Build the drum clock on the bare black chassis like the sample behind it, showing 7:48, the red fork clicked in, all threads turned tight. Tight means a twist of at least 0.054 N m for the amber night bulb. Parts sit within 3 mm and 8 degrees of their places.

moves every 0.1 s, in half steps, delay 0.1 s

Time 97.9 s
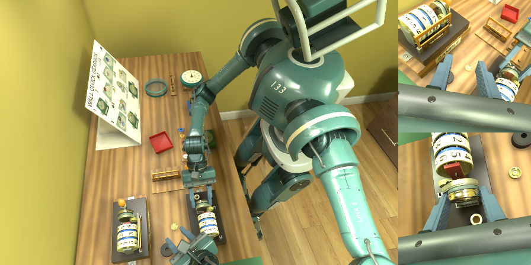C552 R507713336512576436402501482048e510685444 L488687302447558562576500565038e591640269

hold
R502506501
R502502501
R500500503
R499502502
hold
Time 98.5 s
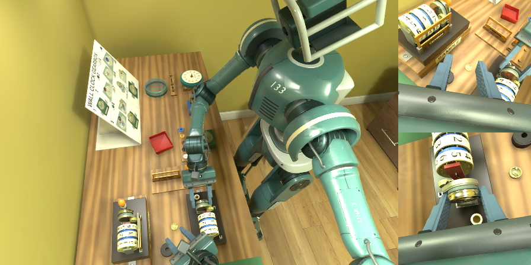C552 R508713337513576437402501482048e510685444 L488687302447558562576500565038e591640269

R500502497
R501502498
R503502500
R503502502
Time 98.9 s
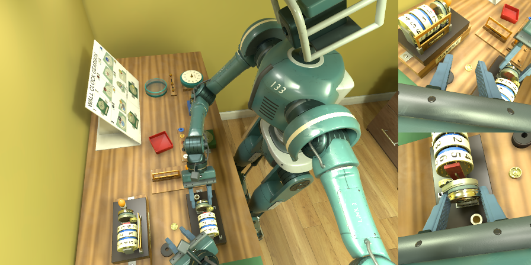C552 R508713336513577437402501482048e510685444 L488687302447558562576500565038e591640269

R503504502
R500506500
R498504499
R498502499
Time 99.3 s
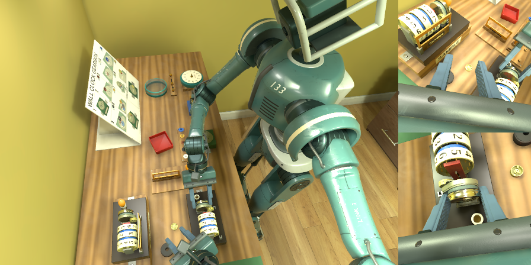C552 R508714337513577437402501482048e510685444 L488687302447558562576500565038e591640269

hold
hold
R498502499500500500512
hold
hold
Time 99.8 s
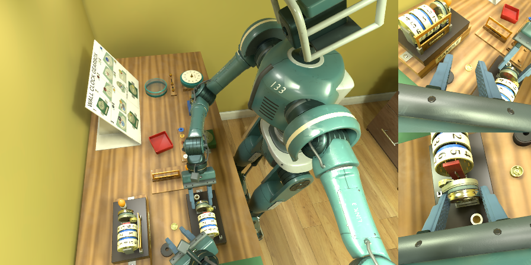C552 R507714336513577437402501481059e510685444 L488687302447558562576500565038e591640269

hold
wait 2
R499494504
R498486509
R495476516
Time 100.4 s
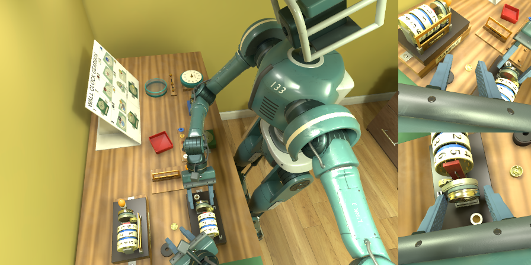C552 R507713337513577437402501482060e510685445 L488687302447558562576500565038e591640269

R492468524 L500500503
R485464541497504500500 L502504511498498496500
R474464558497508500520 L502508524495496494500
R465474578494512501500e499506579 L503514547489494487500
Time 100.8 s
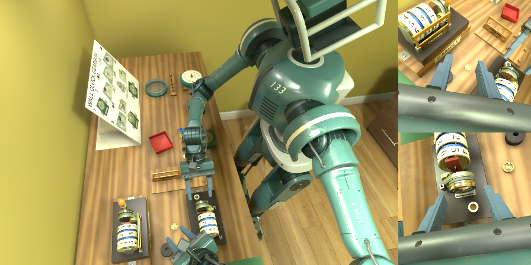C552 R504706345511576436401501484064e507684453 L488688305447560560575499566038e591640269

R455482591493516500500e509510596 L505520571483492480500
R450492602490518500500 L508526593479490472500
R444494606490518500500 L509528606475488469500
R444494606490518500500 L509530609474484468500
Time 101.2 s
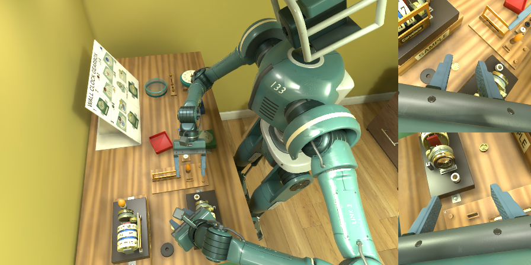C552 R494703366502572430400499497080e510685474 L490693323456576548570495571038e584646270

R444494606490520500500 L508530608472484467500
R443494607490520500500 L509530609472484467500
R443494607490520500500 L509528609472484467500
R443494607490520500500 L512528608472484467500
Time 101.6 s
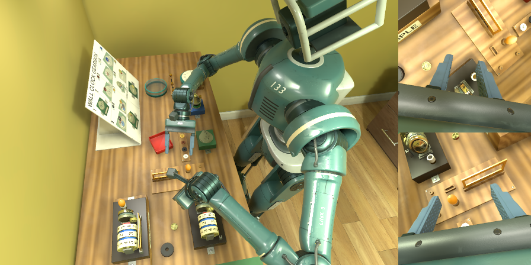C552 R484702386493567426400499509080e516682491 L491699343470590530562495578038e567658276

R445496608490520500500 L512530608472484467500
R445496608492520501500 L512530606474484468500
R444496606492518501500 L512530598477486471500e397516606
R450494595492516501500 L512530578481490476500e422496582
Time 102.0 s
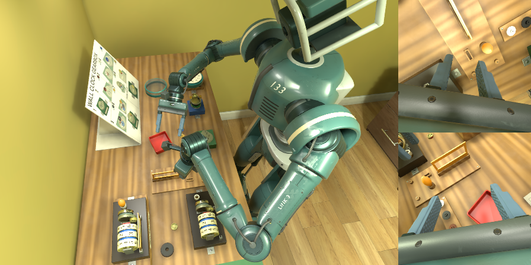C552 R473700408481562424403499523080e525675509 L493705365489599509551498586038e540669296

R458496581492516501500 L508528556486494482500e444486558
R471498556494512501500 L505524531493496490500e469486529
R482498534497506500500 L502516514e486490509
R492498514 L500508503e496494499
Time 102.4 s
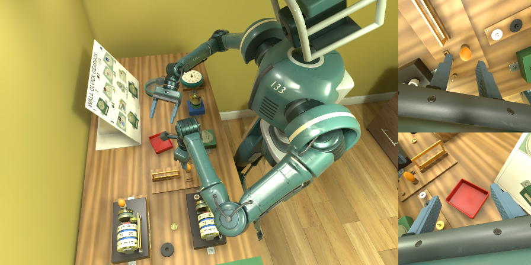C552 R465699423474558423405500532080e532667519 L495710375500600500547500588038e527667309

hold
hold
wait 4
R501502498
hold
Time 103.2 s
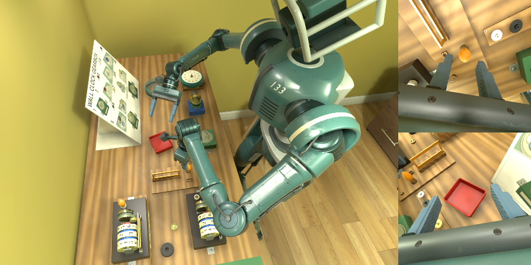C552 R464699424474558423405500532080e532667520 L494711376500600500547500588038e527666309

hold
hold
L500506500
L500512500
L502524501
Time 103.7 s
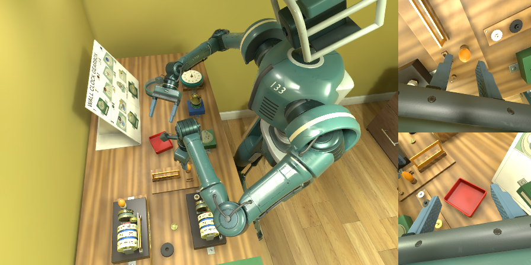C552 R465699424474558423405500532080e532667520 L495711376500600500547500588038e527667309

L502532501
L500538500
L499536502
L500528500
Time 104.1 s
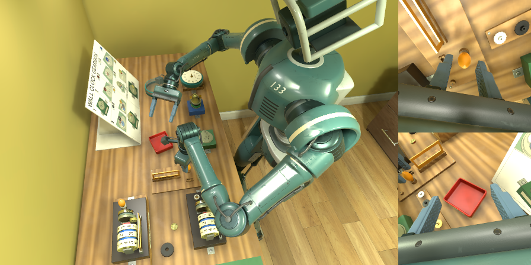C552 R465699424474558423405500532080e532667520 L495717376500600500547500588038e528669309

L500516500
hold
hold
L500500503500500500480
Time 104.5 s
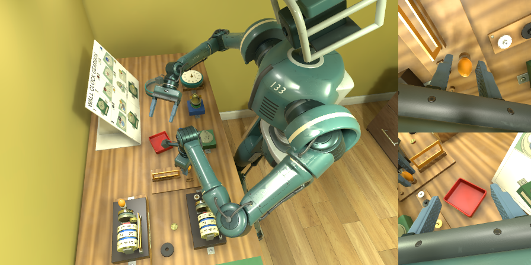C552 R465699424474558423405500532080e532667520 L495721376500600500547500588038e529670309

hold
L500500500
hold
hold
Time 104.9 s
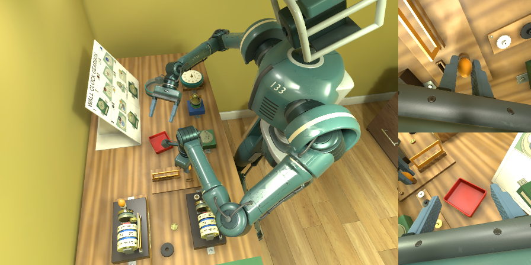C552 R465699424474558423405500532080e532667520 L495721376500600500547500588021e529670309

hold
L500498500
L500494500
L500488500
L500482500
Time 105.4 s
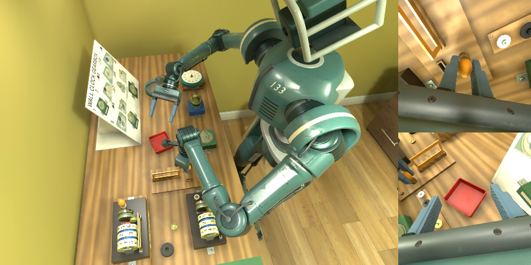C552 R465699424474558423405500532080e532667520 L495720376500600500547500588021e529670309

L501468496500496500500
L502454491498488499500
L503432485500474500500
L506416475500458500500e490450473
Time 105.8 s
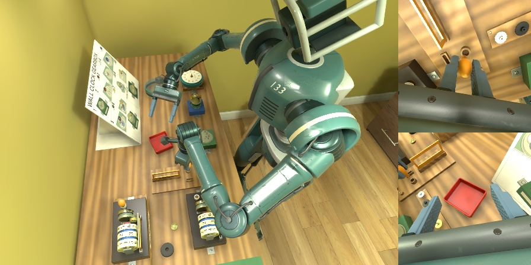C552 R465699424474558423405500532080e532667520 L495713375500600500542500591021e528668308

L510406463500438500500e489422457
L513412452498420499500e496412448
R500500500 L514428448500410497500e511432448
L515446446500406497500e522444449
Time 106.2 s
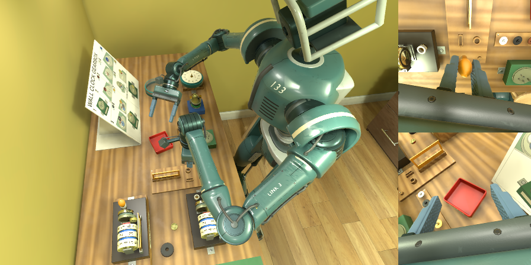C552 R465700424474558423405500532080e532667520 L497693365499600500487500599021e528651298

L516468445501402498500e534464451
L516488445501402498500
L515512446501402498500
L514532448498406499500
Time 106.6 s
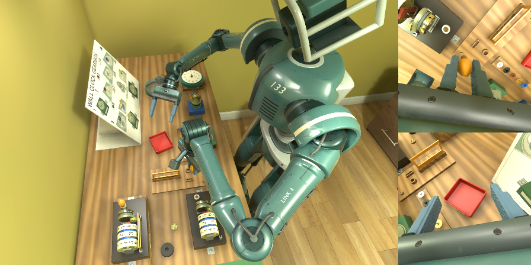C552 R465699424474558423405500532080e532667520 L500688355499600501433499574021e533647290

L514558451498414499500
L511572458500426500500
L510574470500444500500
L506562482500466500500
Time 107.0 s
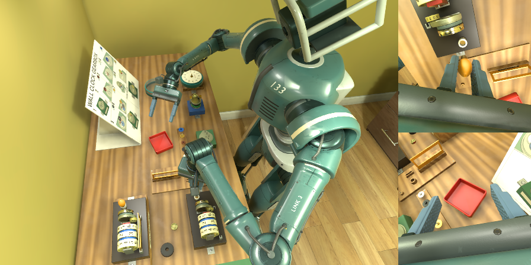C552 R465699424474558423405500532080e532667520 L503702345499600500402499521021e545653283

L502544491500484500500
L500524497
hold
L502502501500500500500
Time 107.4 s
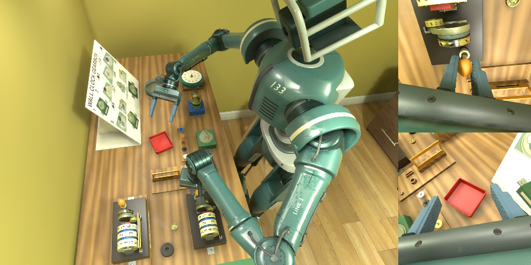C552 R465699424474558423405500532080e532667520 L503709344499600500401499514021e547655283

hold
hold
L498506499500478503500
L497512500499458504500
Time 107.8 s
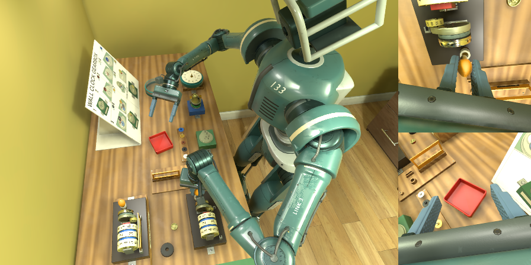C552 R465699424474558423405500532080e532667520 L503709344498600500400498508021e548656283

L499514502499458504500
L499514502499470502500
L500512500
L500510500500496500500
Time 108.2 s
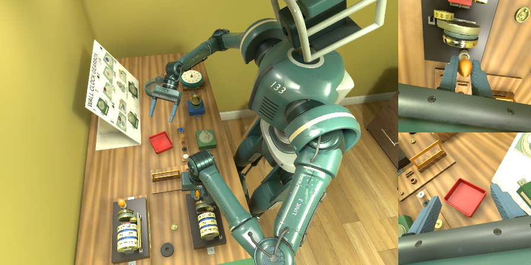C552 R465699424474558423405500532080e532667520 L503712344496600499401496486021e548658283

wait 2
L500504500500500500500
hold
L500504500500508500500
L500504500498548499500
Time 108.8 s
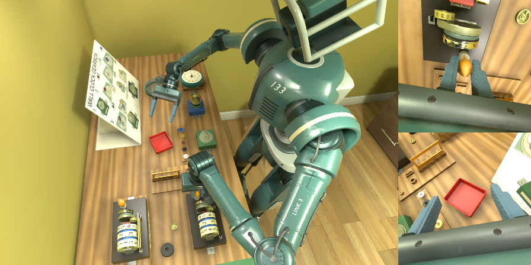C552 R465699424474558423405500532080e532667520 L503712344496600499401496485021e548658283

L500506500497592500500e495482496
L500506500496616499500
L500506500496620499500
L500506500496620499500
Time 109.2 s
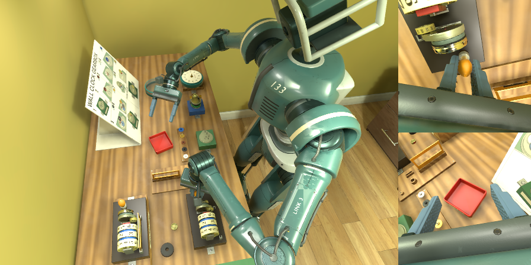C552 R465699424474558423405500532080e532667520 L503712344496600499407497537021e548655283

L500506500496622499500
L500506500496622499500e492480497
L500506500496620499500
L500506500496622499500
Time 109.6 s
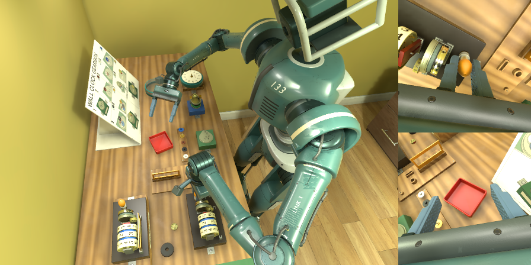C552 R465699424474558423405500532080e532667520 L503712344496600499476500597021e546651282

L502506501496622499500
L502504501496622499500
L502504501496622499500e494482498
L502504501496622499500
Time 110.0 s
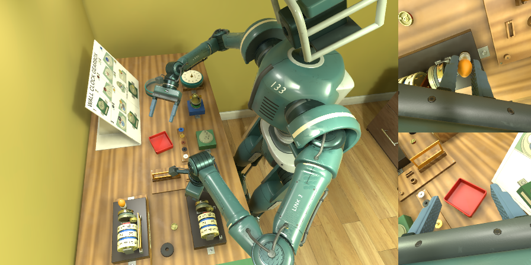C552 R465699424474558423405500532080e532667520 L503712344496600498548503588021e545649282

L502504501496622499500
L502504501496622499500
L502504501496622499500
L502504501496622499500e490480503
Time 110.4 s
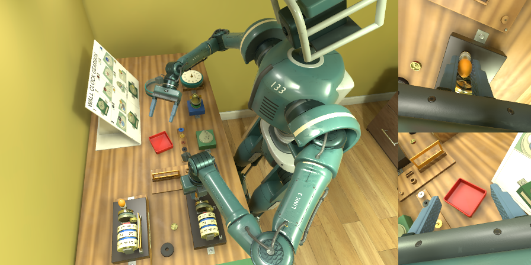C552 R465699424474558423405500532080e532667520 L503713344495600498597505522021e544646282

L503504502496622499500
L503504502497622498500
L503504502495622496500
L503504502494620498500
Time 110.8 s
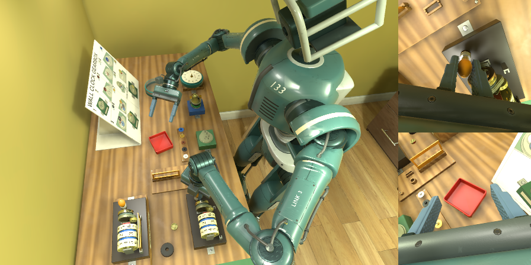C552 R465699424474558423405500532080e532667520 L503713344495600499580503440021e543642282

L503504502496620499500
L503504502497622498500
L504504501495622496500e493484502
L504504501494622498500
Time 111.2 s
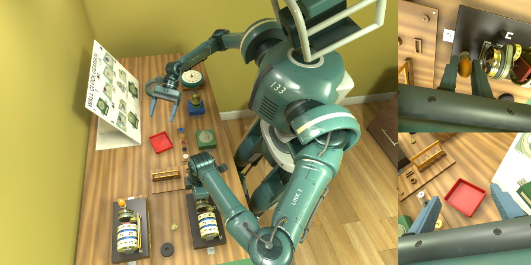C552 R465699424474558423405500532080e532667520 L503713344495600499509499400021e542640282

L504504501496614499500
L504504501498574499500
L504504501498532499500
hold
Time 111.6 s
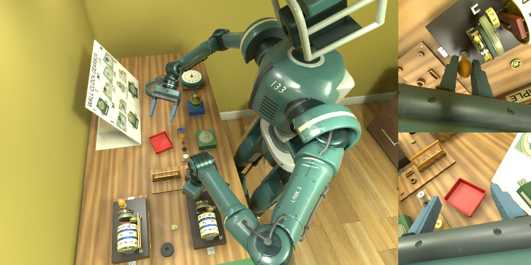C552 R465699424474558423405500532080e532667520 L503713344495600499439496421021e541637282

hold
L504504501500500497506
hold
hold
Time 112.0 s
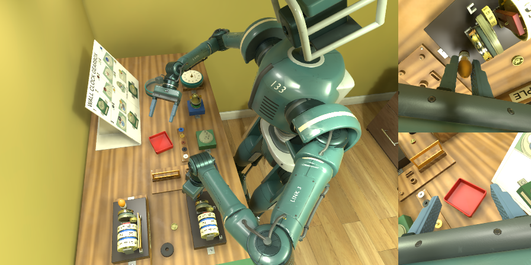C552 R465699424474558423405500532080e532667520 L503713344495600499438496422021e541637282

L500500500
L500500500502494501500
L500500500502454501500
L500498500503410500500e502502497
